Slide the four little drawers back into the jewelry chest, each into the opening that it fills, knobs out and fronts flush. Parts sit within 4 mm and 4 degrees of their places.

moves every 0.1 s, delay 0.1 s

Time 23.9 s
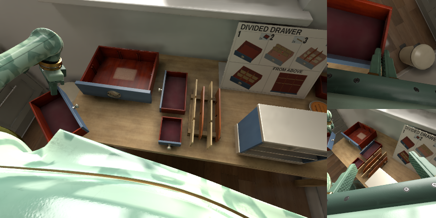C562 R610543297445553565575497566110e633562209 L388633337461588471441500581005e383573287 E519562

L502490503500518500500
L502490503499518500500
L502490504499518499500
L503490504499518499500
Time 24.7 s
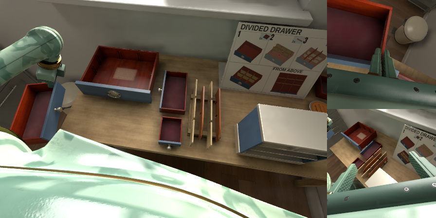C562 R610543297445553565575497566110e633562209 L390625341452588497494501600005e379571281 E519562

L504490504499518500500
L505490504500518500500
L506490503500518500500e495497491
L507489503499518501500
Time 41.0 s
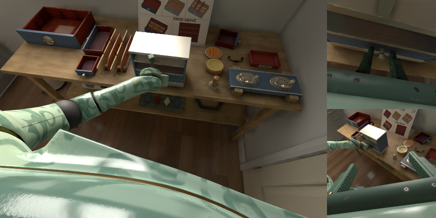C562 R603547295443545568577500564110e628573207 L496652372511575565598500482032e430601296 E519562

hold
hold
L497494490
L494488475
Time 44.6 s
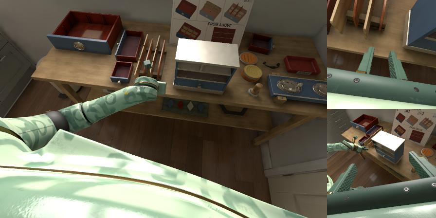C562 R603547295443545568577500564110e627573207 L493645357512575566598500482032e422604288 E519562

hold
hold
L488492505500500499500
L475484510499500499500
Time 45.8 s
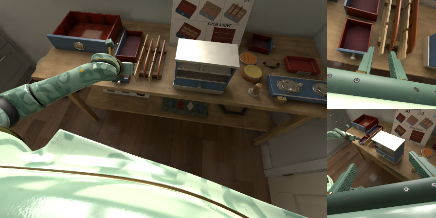C562 R603547295443545568577500564110e628573207 L460633372515573567598495483032e395586290 E519562

L456515519507498501500
L459519517507497502500
L465518515506497502500
L474515511504498502500
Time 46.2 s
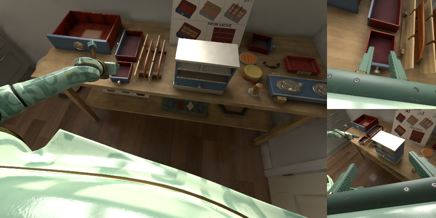C562 R603547295443545568577500564110e628573207 L441640380512566574599498487032e390583286 E519562

L487508505503499501500
L496502501
hold
L500500500
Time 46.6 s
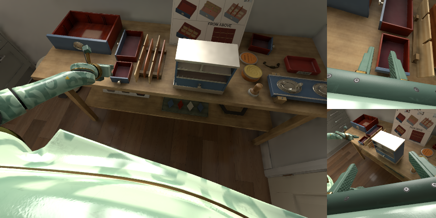C562 R603547295443545568577500564110e628573207 L434644383510563577599499488032e390584285 E519562

L500502500
L501509502500500501500
L501518503499500501500
L501523505
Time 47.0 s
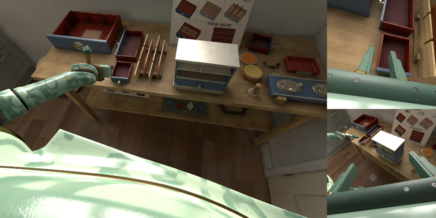C562 R603547295443545568577500564110e628573207 L434646384509563577599500488032e391585286 E519562

L501524506500501500500
L501520505
L501515505
L501511504
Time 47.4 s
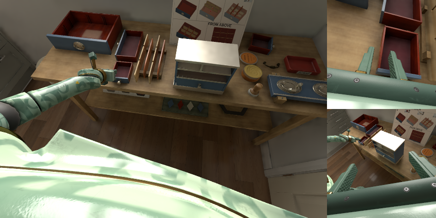C562 R603547295443545568577500564110e628573207 L434657387510563577599500487032e398590288 E519562

L501508503
L500504502
hold
hold
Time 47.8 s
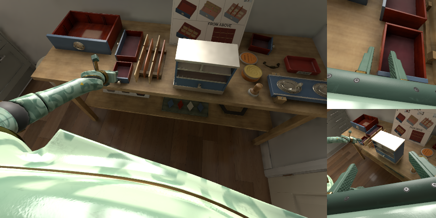C562 R603547295443545568577500564110e628573207 L435660388510563577599500487032e400591289 E519562

L499499499499500501468
hold
L500500500500500500500
hold
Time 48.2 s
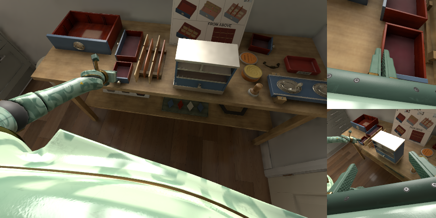C562 R603547295443545568577500564110e628573207 L434660388509564576599501487004e400591289 E519562

hold
hold
L501484499
L503467499
L506455496e481483498
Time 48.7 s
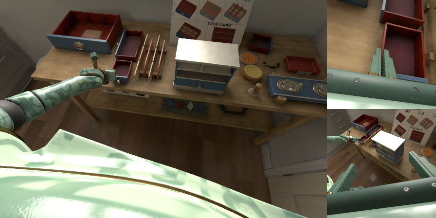C562 R603547295443545568577500564110e628573207 L435653388509564576599501487004e396587289 E519562

L510450492
L516451488
L523455484
L530463478
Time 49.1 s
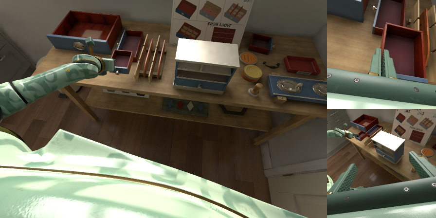C562 R603547295443545568577500564110e628573207 L440635383509564576599501487004e390582288 E519562

L535472473
L539482469
L541490467
L541496465e521527491
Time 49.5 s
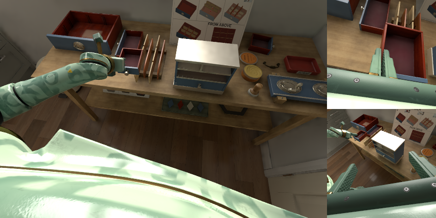C562 R603547295443545568577500564110e628573207 L456624371509564576599501487004e391583288 E519562

L541501464501501499500e525529489
L540504464e526528488
L541504465500501500500e530528488
L543501468
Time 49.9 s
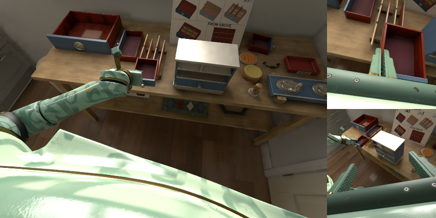C562 R603547295443545568577500564110e628573207 L476625353510563577599501486004e405599282 E519562

L545498471500501500500
L547494476
L548490480
L550488485500501500500
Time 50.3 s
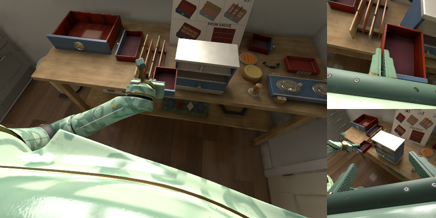C562 R603547295443545568577500564110e628573207 L494623343511563577599501485004e419607279 E519562

L549489491
L539492502500501499500
L527496510
L513498509
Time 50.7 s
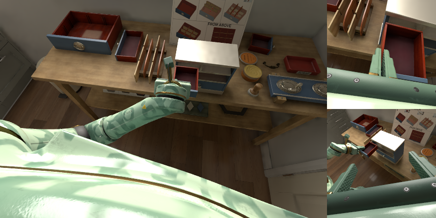C562 R603547295443545568577500564110e628573207 L514619343511563576599501484004e443610281 E519562

hold
hold
hold
hold
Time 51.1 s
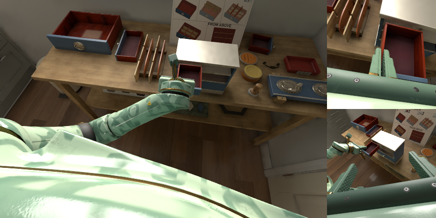C562 R603547295443545568577500564110e628573207 L515619344512563576599501484004e444610282 E519562

hold
hold
L499500501
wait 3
L501501498501496500500
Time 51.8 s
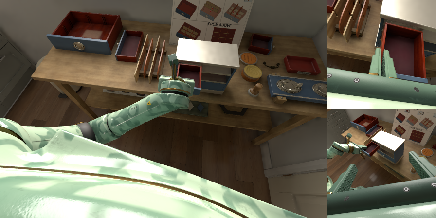C562 R603547295443545568577500564110e628573207 L515619344512563576599501484004e443610282 E519562

L502503496501493499500
L502503495501491499500
L502503496500492499500
L502502501500495500500
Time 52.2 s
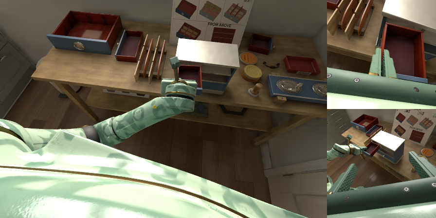C562 R603547295443545568577500564110e628573207 L515620343505563578600500493004e448611279 E519562

L501500507
L501499508
L502499505
L503499502
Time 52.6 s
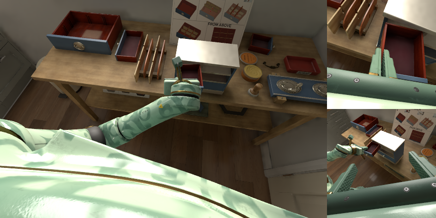C562 R603547295443545568577500564110e628573207 L516621345502563578600500498004e451611280 E519562

L504499501500501499500
L501500504500503499500
L498499507501506500500
L497499510501508500500
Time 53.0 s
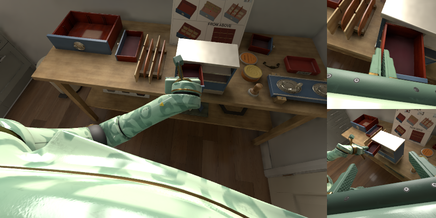C562 R603547295443545568577500564110e628573207 L517621347505563578600500494004e449610283 E519562

L497500510500508500500
L497499508500506500500
L497499505500504499500
L498499503
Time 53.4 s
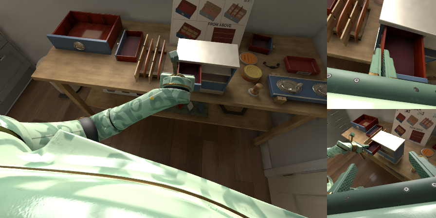C562 R603547295443545568577500564110e628573207 L516621350513562577599500484004e442608287 E519562

hold
hold
hold
L502500511
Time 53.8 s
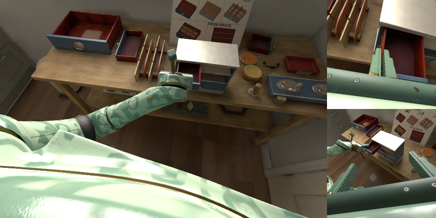C562 R603547295443545568577500564110e628573207 L515621351514562577599499483004e442608287 E519562

L504500522
L505499526500501500500
L504499524
L503499516
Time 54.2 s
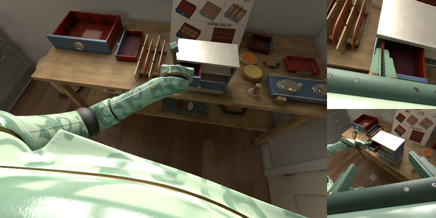C562 R603547295443545568577500564110e628573207 L517621361514563577598500482004e444604293 E519562

L502499507501500500528
L501499502
hold
hold
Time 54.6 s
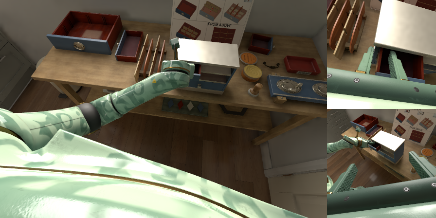C562 R603547295443545568577500564110e628573207 L518621363514562577598500482032e445603295 E519562

L499498498
L497488487
L497479475
L504484468
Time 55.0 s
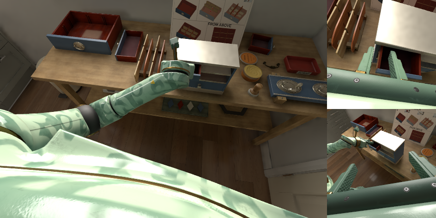C562 R603547295443545568577500564110e628573207 L517617360514562577598500482032e444604293 E519562

L512495466
L518505468
L519513472
L513522484
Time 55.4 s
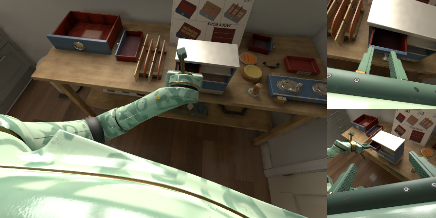C562 R603547295443545568577500564110e628573207 L523616346514562577598500482032e449608286 E519562

L506528496
L501523502500501500500
L500512504
L501503506
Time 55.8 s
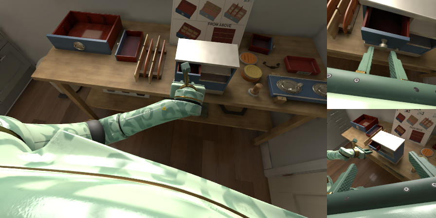C562 R603547295443545568577500564110e628573207 L525626344514562577598500482032e449609284 E519562

L502498509
L502495513
L502494516
L503493519
